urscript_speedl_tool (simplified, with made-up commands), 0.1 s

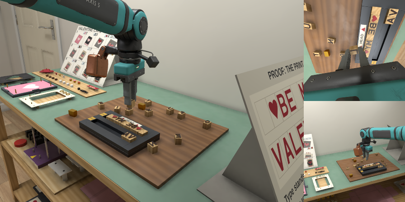R -59 255 654, 1 100 1, -39 1 -92, 23. Camera 351, 1 37 93, 100 -3 0

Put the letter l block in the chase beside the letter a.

speedl(in_tool([0.107, 0.213, 0.027, 0.02, 0.00, 0.70]), a=5)
rq_move(255)
